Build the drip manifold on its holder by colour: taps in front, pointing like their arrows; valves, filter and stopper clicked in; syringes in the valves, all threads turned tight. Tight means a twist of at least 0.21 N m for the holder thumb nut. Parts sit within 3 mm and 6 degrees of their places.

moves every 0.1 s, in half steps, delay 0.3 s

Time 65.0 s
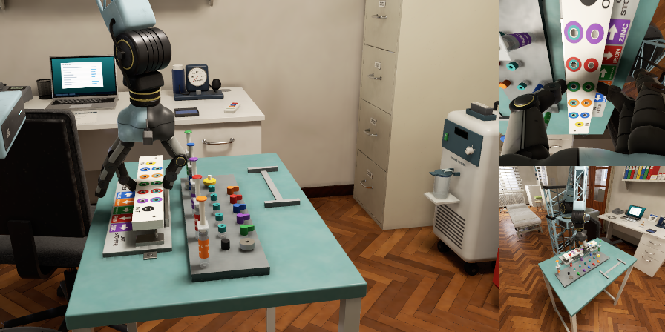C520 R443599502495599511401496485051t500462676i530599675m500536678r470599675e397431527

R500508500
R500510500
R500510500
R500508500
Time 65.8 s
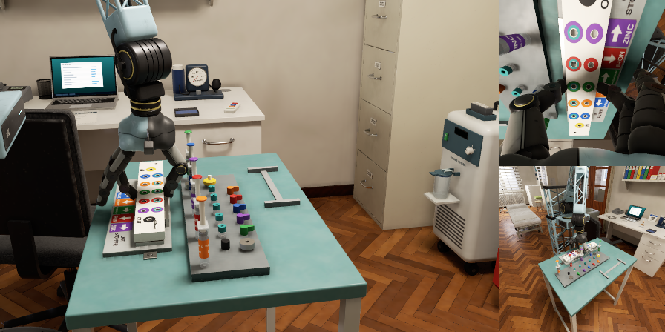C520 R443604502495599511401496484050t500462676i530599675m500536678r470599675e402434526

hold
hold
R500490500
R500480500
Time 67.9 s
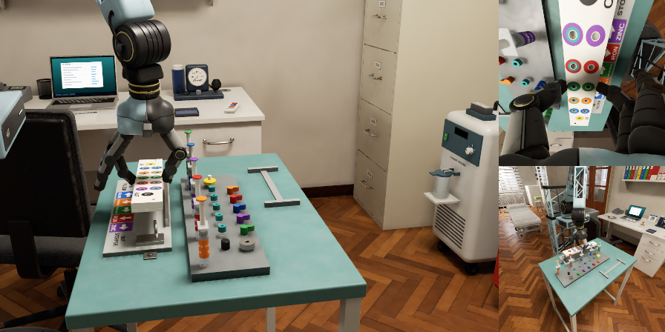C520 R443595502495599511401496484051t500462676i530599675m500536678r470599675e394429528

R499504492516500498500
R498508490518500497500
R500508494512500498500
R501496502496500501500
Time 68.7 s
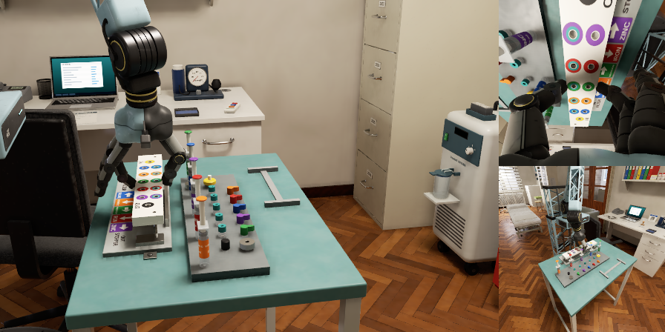C520 R443597501495598519401498484051t500462676i530599675m500536678r470599675e396430523

hold
R500492500
R499486498
hold
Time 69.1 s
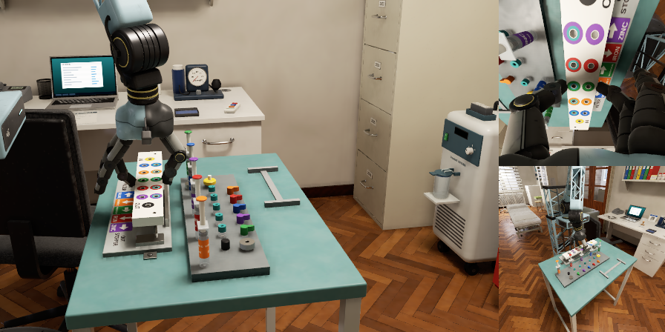C520 R443596502495598518401497484051t500462676i530599675m500536678r470599675e396430524

hold
hold
hold
hold
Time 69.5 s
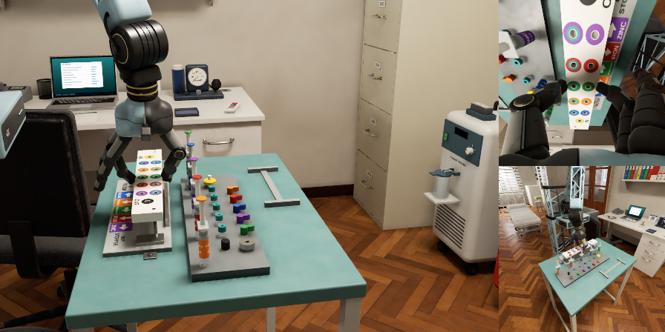C520 R443594502495598518401498484051t500462676i530599675m500536678r470599675e394429524

hold
hold
hold
hold
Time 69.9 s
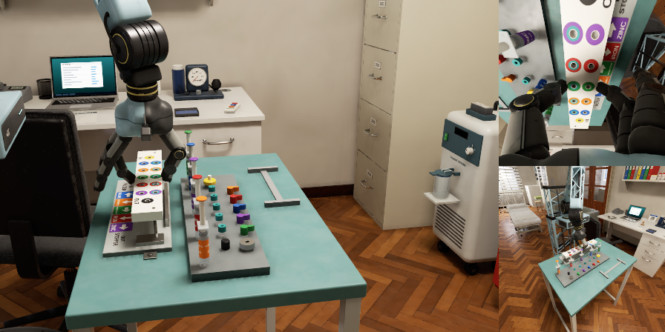C520 R443595502495598518401498484051t500462676i530599675m500536678r470599675e394429524

R500500500499500498500
R499504503496500495500
R499508503494500496500
R499510503
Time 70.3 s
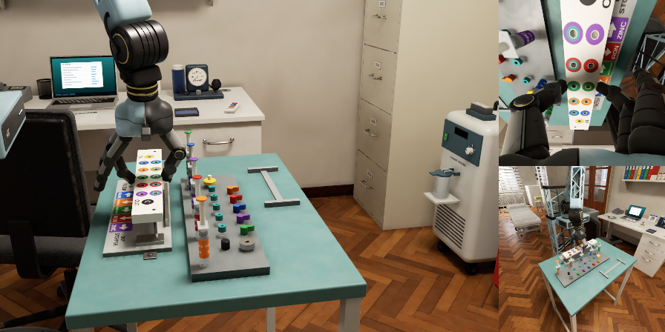C520 R443595502495598518401497484051t500462676i530599675m500536678r470599675e394429524

R500510500
R500510500
R500510500499500498500
R500510500
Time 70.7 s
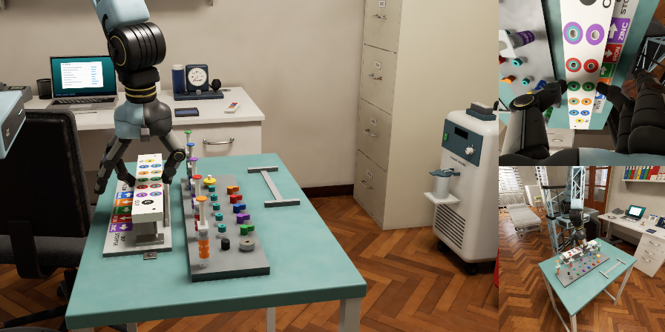C520 R443597502497599515401499484051t500462676i530599675m500536678r470599675e395430524

R500508500
R500508500
R500510500
R500510500
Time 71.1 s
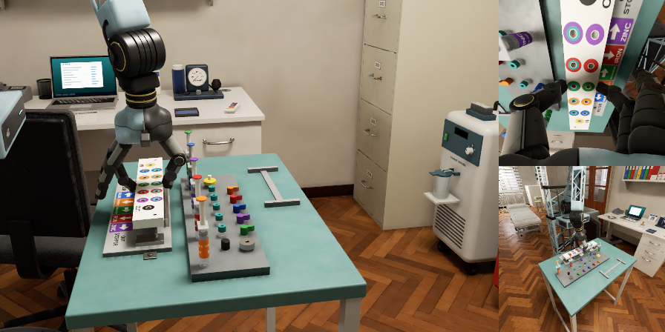C520 R443599502498599515401500484051t500462676i530599675m500536678r470599675e396431524

R500510500
R500510500
R500510500
R500508500
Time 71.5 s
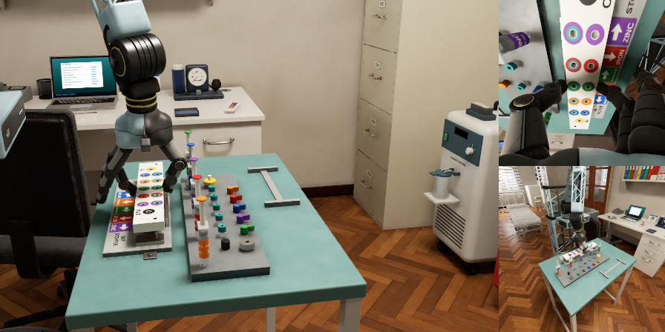C520 R443602502498599515401500484051t500462676i530599675m500536678r470599675e399432523

R500508500
hold
hold
hold
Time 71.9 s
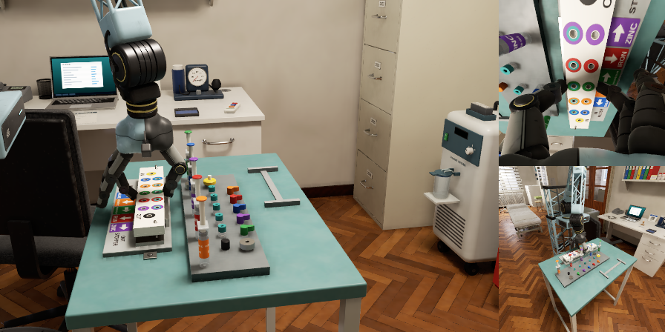C520 R443604502498599515401500484051t500462676i530599675m500536678r470599675e401433523

R499498498503500501500
R499500498t500509498i500499500m500486497r500499500
Rt500503499m500495499
Rt500499500i500501500m500501500r500501500
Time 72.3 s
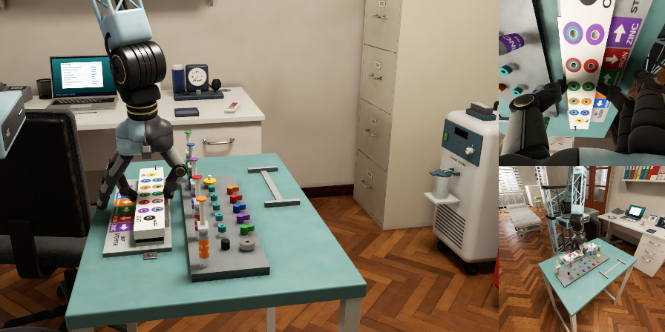C520 R443605502497599515401500484051t500462676i530599675m500536678r470599675e401434523

Ri500501500r500501500
Rt500499500
Rm500501500
Rt500497500m500503500
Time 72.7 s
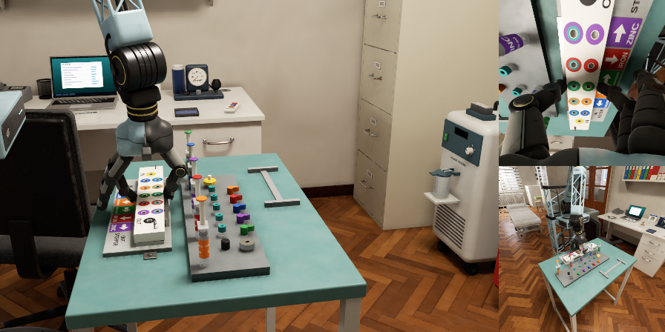C520 R443605502497599516401500484053t500461676i530599675m500537678r470599675e402434522

Rt500495500i500508495m500505500r500508495
Ri500514491r500514491
Ri500519487r500519487
Ri500516489r500516489
R500494500i500512491r500512491
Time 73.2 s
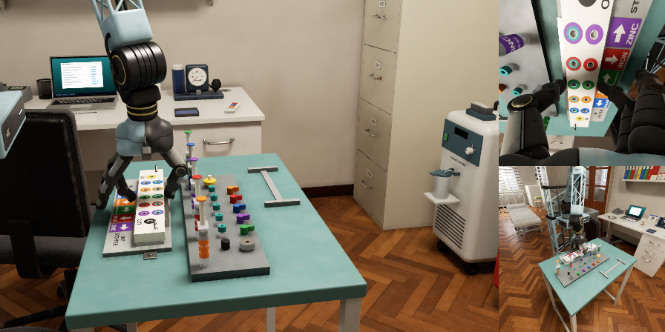C520 R443605502497599516401500484059t500458676i530602673m500541678r470602673e402434522

R500486500i500507494r500507494
R500476500
R500468500t500501500i500503497m500498500r500503497
R500468500t500505500m500495500
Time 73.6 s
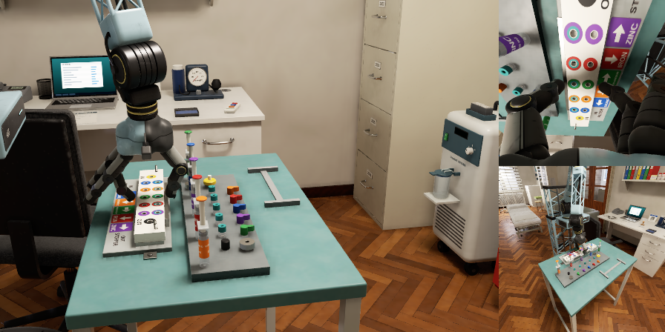C520 R443604502497599516401499484063t500456676i530622659m500542678r470622660e401434522

R501466497501498502500t500508500m500491500
R517444483498486501500t500511500m500489500
R536416465497470499500t500501500m500498500
R561398445495452498500t500505499i500502498m500493498r500502498
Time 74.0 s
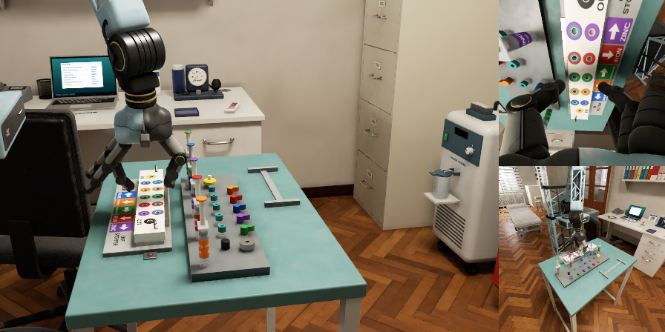C520 R443597502497599516401499484055t500459676i530621661m500538678r470621661e395430524

R579398426493436498500t500502500i500504496m500498500r500504496
R590410415492428496500t500504500i500504496m500496500
R591430412494426496500t500504501m500498501
R593470412493426494500t500501500m500499500
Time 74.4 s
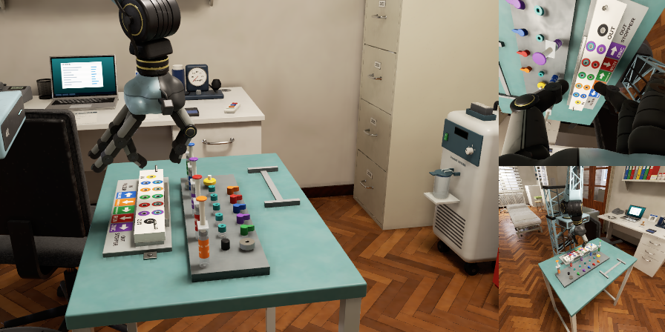C520 R452580493495599512409500459044t500464675i530620661m500531677r470620661e389427524

R593512412495426491500t500505499i500503497m500492498r500503497
R594556414496424491500t500501500i500505496m500499500r500505496
R591584412496426491500t500503500m500497500e588566427
R585604419496432491500t500500501i500503497m500503501r500503497
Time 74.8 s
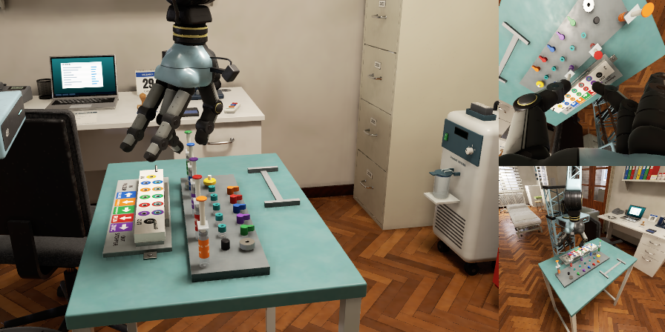C520 R474570473494600504449500414036t500468676i530620661m500528677r470620661e398432517

R573608428498440490500i500504496r500504496
R549602454499458492500
R525590476500478494500
R509562495
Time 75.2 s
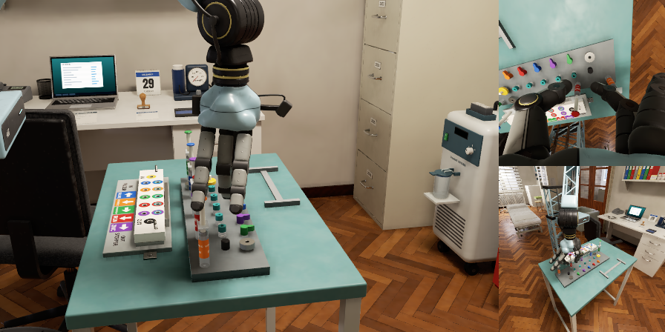C520 R490586457497600500491500400034t500470676i530621660m500527678r470621660e412443505

R502536499
hold
R498506501
hold
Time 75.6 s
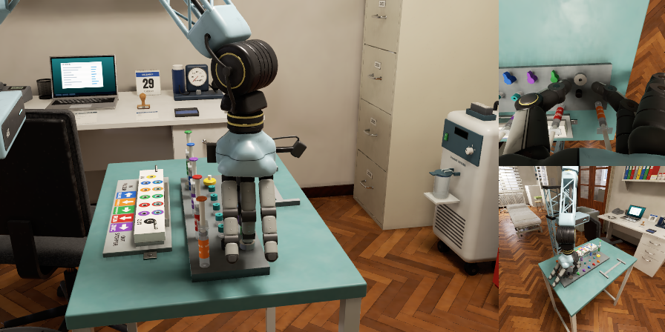C520 R495602452500600500507500400035t500469676i530621660m500528678r470621660e422454496

hold
hold
R501502502
R500508504
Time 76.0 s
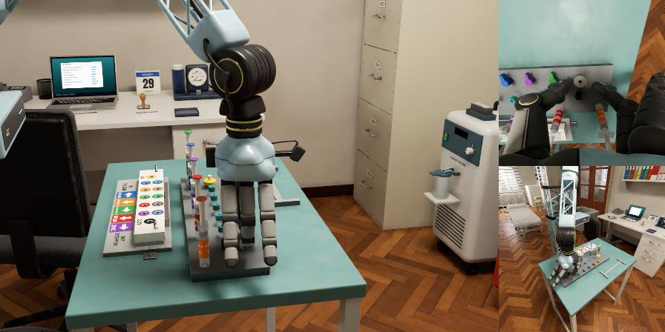C520 R495603452500600500506500400035t500469676i530621660m500528678r470621660e422455496

R500514504
R499518503
R498516501
R498514501t500503499i500504497m500499500r500504497
R500508500t500506499m500496500
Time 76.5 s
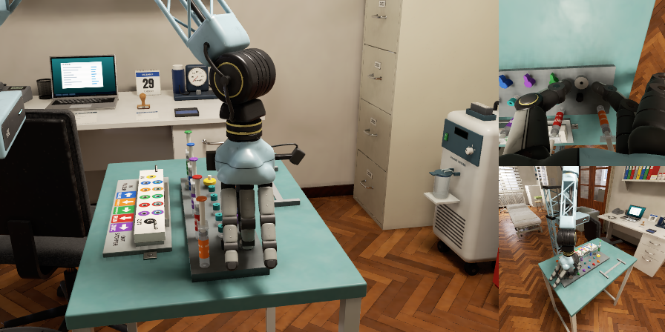C520 R495605453500600500506500400035t500469676i530621660m500528678r470621660e423456496

Rt500506500
Rm500496500
Rt500504500m500496500
Rt500505500m500496500
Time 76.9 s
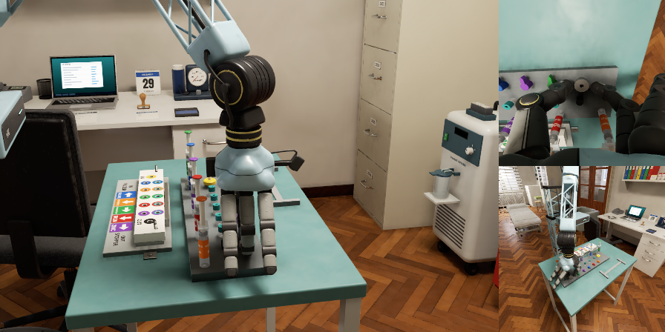C520 R495607453500600500506500400029t500473676i530624658m500525678r470624658e424457495

Rt500501500m500499500
Rt500503499i500496503m500494498r500496503
R500500500t500504498i500493506m500493497r500493506
R500492500t500506498i500493506m500491497r500493506
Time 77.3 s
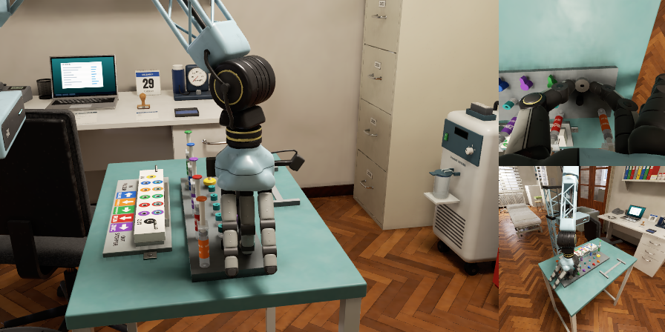C520 R495607453500600500506500400025t500476676i530625657m500524678r470625657e424457495

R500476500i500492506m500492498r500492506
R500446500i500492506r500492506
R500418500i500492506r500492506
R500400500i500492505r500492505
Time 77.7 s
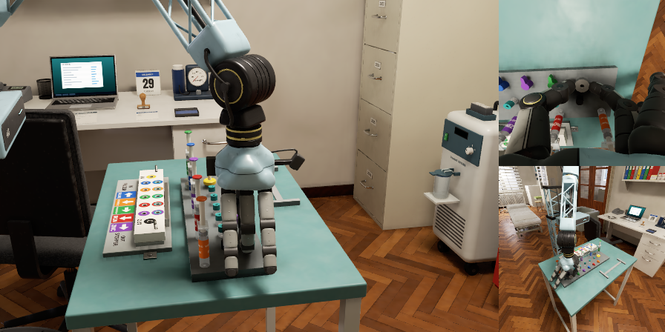C520 R495606453500600500506500400023t500476676i530618663m500523678r470618663e424457496

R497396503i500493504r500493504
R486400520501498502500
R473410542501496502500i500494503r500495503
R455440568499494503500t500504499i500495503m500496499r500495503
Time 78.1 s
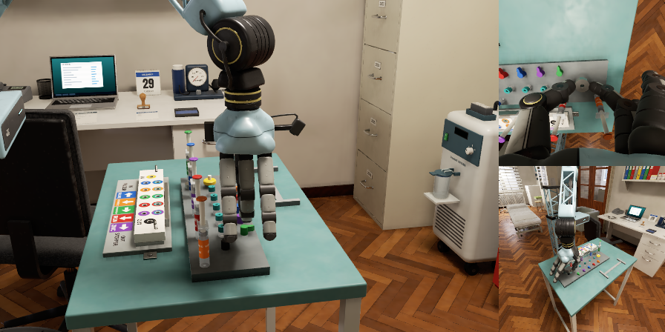C520 R495586453501600500506500400023t500476676i530607670m500523678r470607670e415447500

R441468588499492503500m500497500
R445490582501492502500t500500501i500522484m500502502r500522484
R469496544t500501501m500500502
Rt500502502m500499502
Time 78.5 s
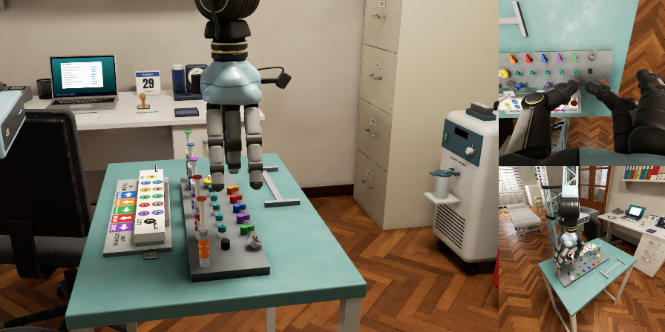C520 R486573466500600500510500401010t500482674i530601673m500515676r470601673e403435509

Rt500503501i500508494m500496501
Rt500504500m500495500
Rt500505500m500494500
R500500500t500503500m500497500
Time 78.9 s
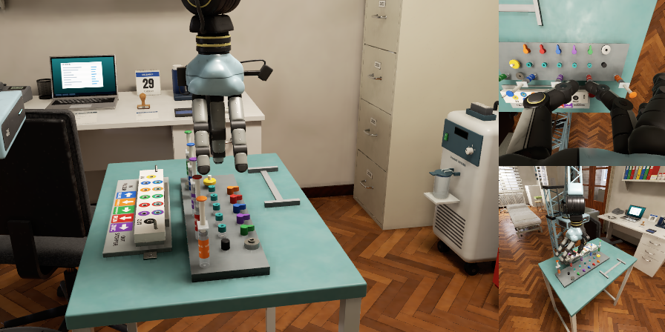C520 R482572472500600500512500401009t500483676i530623658m500515678r470623658e399433511

Rt500488506m500513505
Rt500459509m500534507
Rt500435504m500562504
Rt500440497m500565496
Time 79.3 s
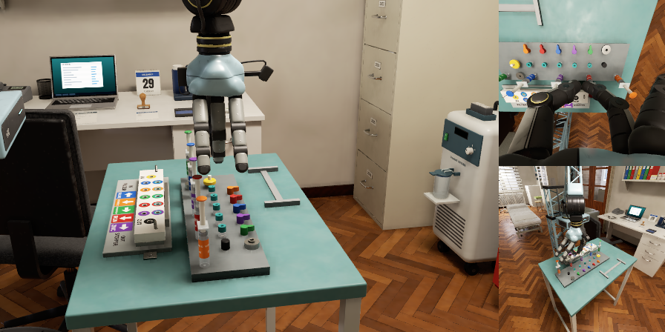C520 R482572472500600500512500401000t500487676i530625657m500510679r470624657e399433511

Rt500457493m500545493
Rt500476493m500524493
Rt500486495
Rt500492497m500505498
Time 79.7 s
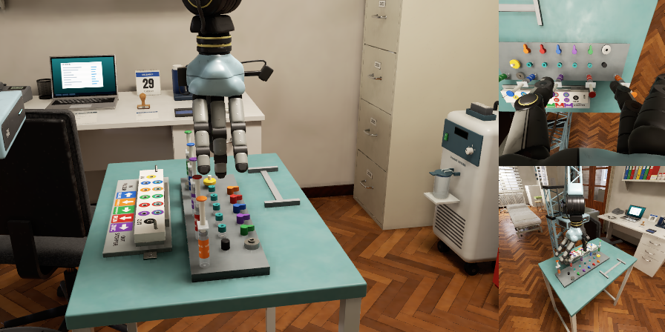C520 R482572472500600500512500401136t500422681i530625657m500581682r470624657e399433511

Rt500497498m500499499
Rt500503499m500495500
R500500500500496500500t500507499m500491500
R501500497500492500500t500509499m500490500
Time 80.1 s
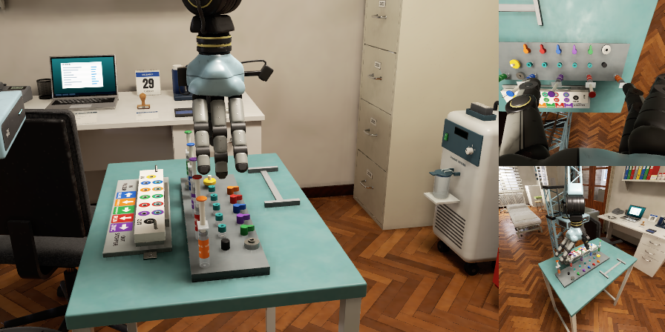C520 R482572472500600500512500401152t500409677i530625657m500590678r470624657e399433511

R503500497500486500500t500510499m500490499
R504500494500480500500t500509500m500490500
R506500493500472500500t500508500m500490500
R509500490500462500500t500507500m500489500
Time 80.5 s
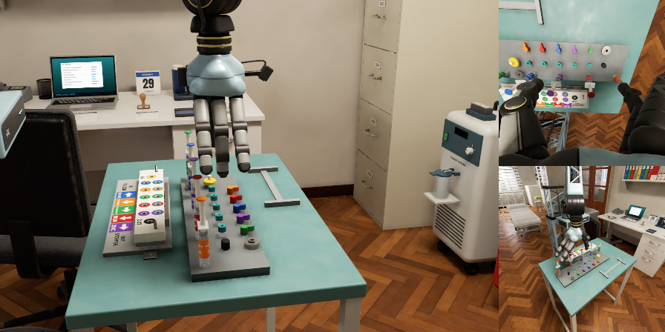C520 R482572471500600500516500401137t500418676i530625657m500578679r470624657e399433511

R510500488500454500500t500506500m500489500
R510500488500450500500t500507500m500489500
R510500488499448498500t500507500m500489500
R512500487499446498500t500508500m500488500
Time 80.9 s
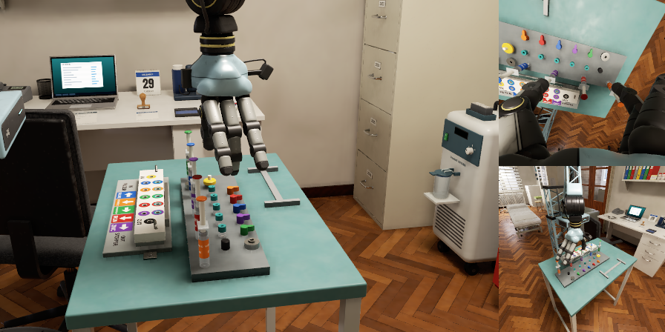C520 R484572470499600500539500408115t500427676i530625657m500566678r470624657e400434508

R512500487500444500500t500509500m500488499
R511500485500444500500t500509499m500488493
R514498486500444500500t500509499m500489488
R512498487500446500500t500509500m500490485
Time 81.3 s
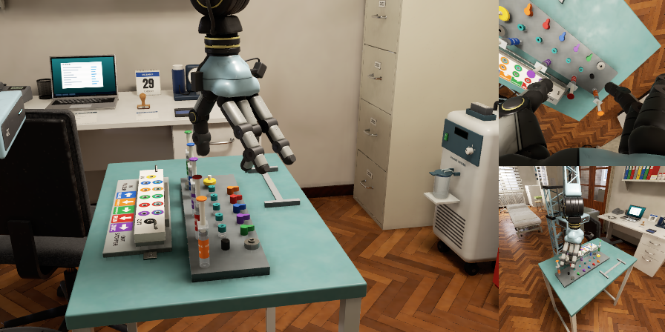C520 R486572467500600500572500430094t500435676i530625657m500552678r470624657e400435504

R511500485500446500500t500509500m500490488
R511500485500444500500t500510497m500491493
R511500485500444500500t500511492m500496498
R512500487500444500500t500512487m500497499
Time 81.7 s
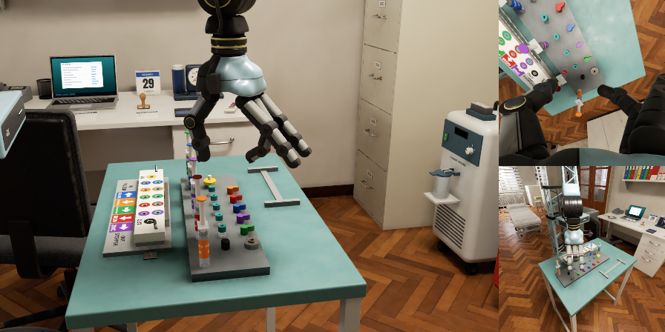C520 R489572464500600500594500465069t500445676i530625657m500536664r470624657e401436498

R512500487500444500500t500511485m500498500
R512500487500446500500t500510489
R512500487500446500500t500507496
R512498487499446498500t500498505i500498502m500496499r500497503
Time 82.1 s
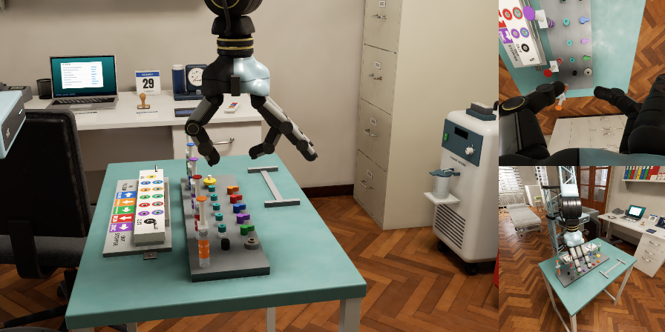C520 R492572461499600500600501507048t500459667i530625657m500530660r470624657e401438493

R511498485499446498500t500495503i500499500m500499500r500501500
R510500488500450500500t500499498e498512467
R510502488500456500500t500503496i500501499r500501499e499512468
R509500490500462500500t500504497m500501500
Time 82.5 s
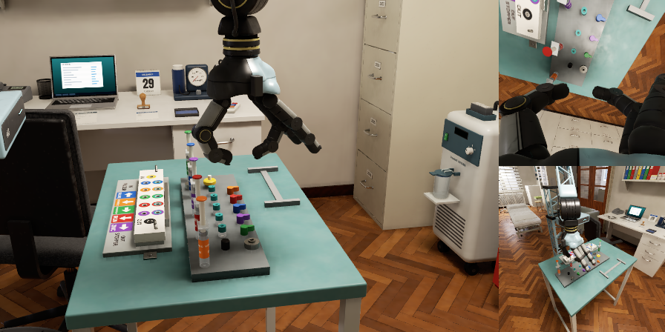C520 R494572458500600499589500546039t500465661i530624657m500527660r470624658e402440488

R507498495500470500500t500503499
R502500495500480500500t500503499i500504496m500501500
R502504495500486500500t500503500r500503497
R501510497i500504497
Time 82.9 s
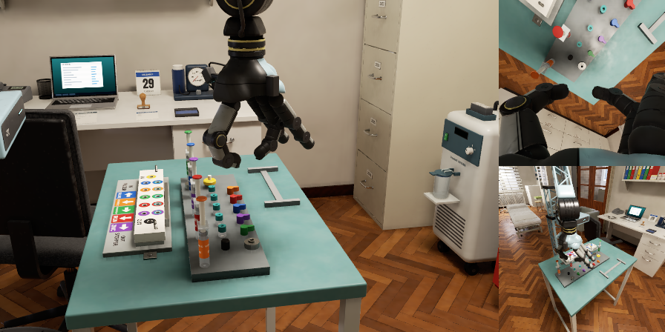C520 R497572456500600500570500571038t500466658i530622660m500528660r470623659e401442482

R501522502500498500500i500505496
R500538500i500503497
R500550500
R500558500
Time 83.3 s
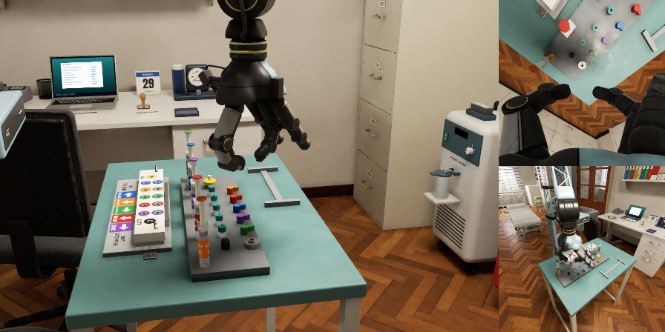C520 R497574455500600500564500577036t500469658i530623658m500528660r470622659e402443480

R500562500i500503497
R500564500
R500564500
R500562500
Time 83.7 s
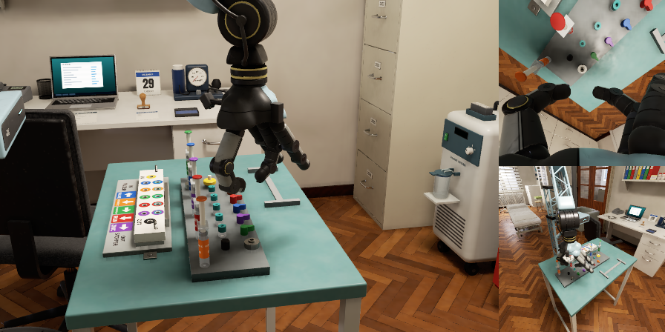C520 R497585455499600500564500577036t500469658i530622659m500528660r470622659e406447478

R500558500i500503497
R500550500
R498538501
R500522500
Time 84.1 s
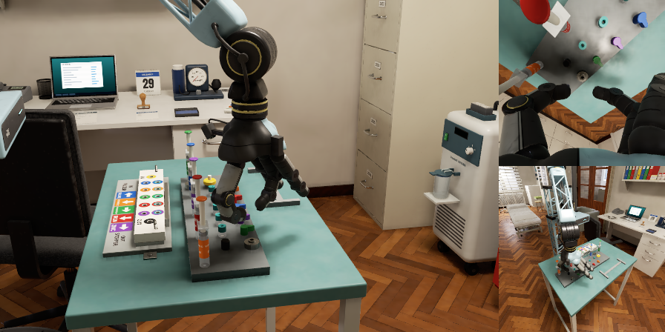C520 R497600455499600500564500577036t500469658i530623659m500528660r470622659e413454475

R500510500
hold
hold
hold
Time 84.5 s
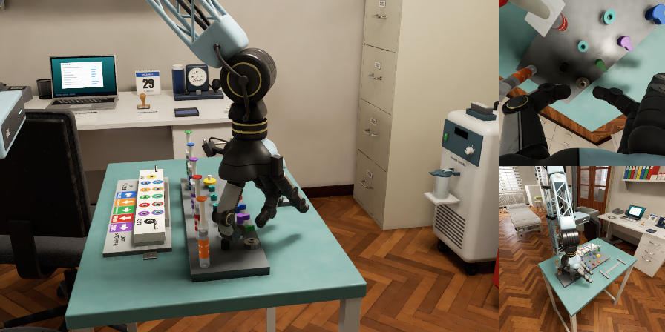C520 R497605455500600500564500577036t500469658i530622659m500528660r470622659e415457474

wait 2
R500512500
R500526500502500499500
R502530499
R502524499
R501516502
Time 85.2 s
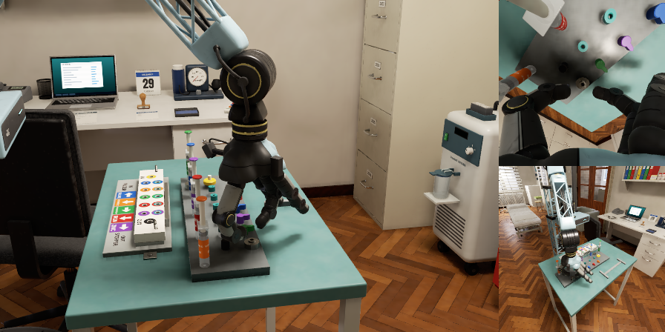C520 R497607455500600500564500577036t500469658i530622659m500528660r470622659e416459473

R498510501
hold
R500500500
hold
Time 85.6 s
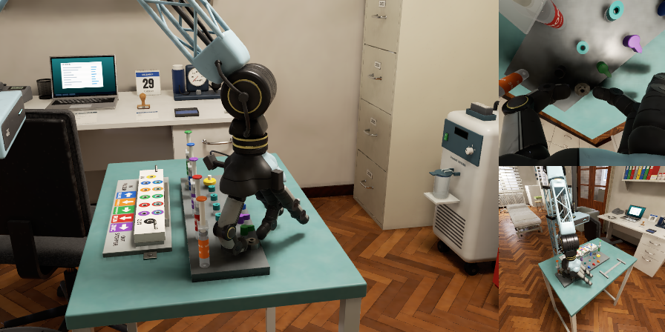C520 R497612455500600501564500577036t500469658i530622659m500528660r470622659e417461473

hold
hold
hold
R500500500
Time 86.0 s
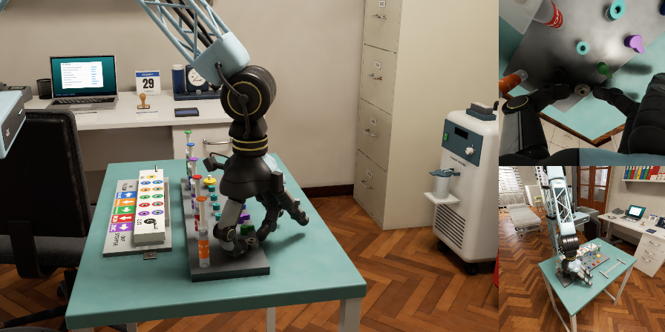C520 R497612455500600501564500577036t500469658i530622659m500528660r470622659e418461473

R500502500
hold
R500502500
R500502500
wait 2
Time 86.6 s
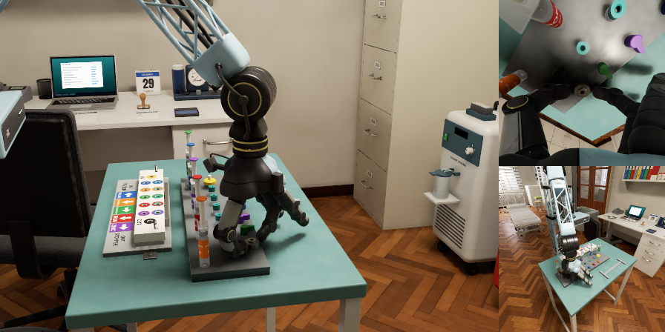C520 R497612455500600501564500577036t500469658i530622659m500528660r470622659e418461473

Rt500503500i500502498m500497500r500502498
Rt500505500m500495500
hold
Rt500504500i500503497m500495500r500503497
Rm500495500
Rt500503500m500495500
Rt500499499m500499499
Rt500501499i500501499m500497498r500500499
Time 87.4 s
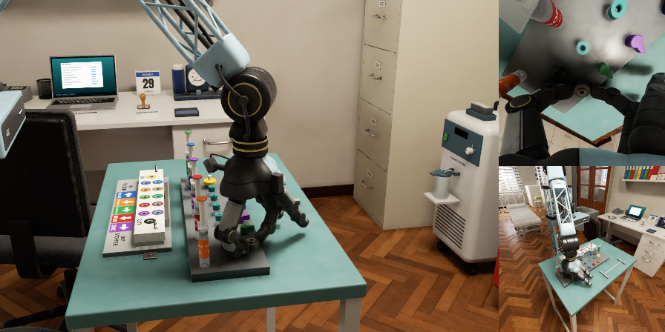C520 R497612455500600500564500577027t500474658i530621660m500524660r470621660e418461473

Ri500497503r500496503
R498496501497500499500t500503499i500494504m500495498r500495504
R498488501i500494504r500496503
R501482502i500494504r500498501
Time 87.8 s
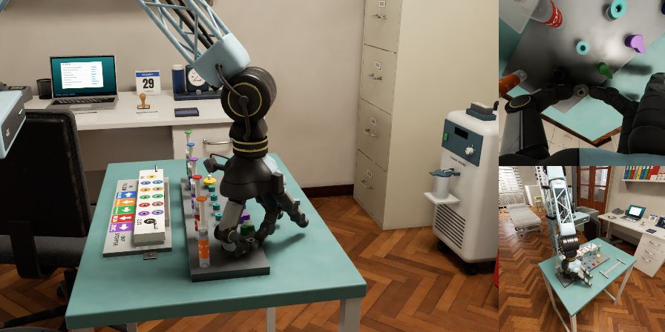C520 R497613455500600500564500577025t500474658i530620661m500522660r470620661e418461473

R500480500t500503499i500492505
R499482498i500492505r500501499
R498480501i500492505
R500480500i500493504
